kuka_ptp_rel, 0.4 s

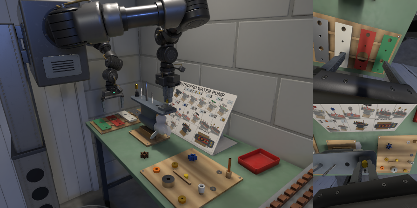R joints 99 26 -114 113 -69 0 -19, 472 -190 244, 1 0 -100, 23 -97 0, 17. L joints 80 33 -124 121 -59 -26 84, 360 243 97, 0 1 -100, -100 -3 0, 110. Torso joints 854. Base. Camera -77 -959 560, 50 80 -34, 84 -54 -3

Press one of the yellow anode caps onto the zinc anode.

R: PTP_REL {A1 -0.92, A2 -0.09, A3 -0.30, A4 -0.44, A5 0.38, A6 -0.86, A7 -0.36}
R: GRIP(8.6)
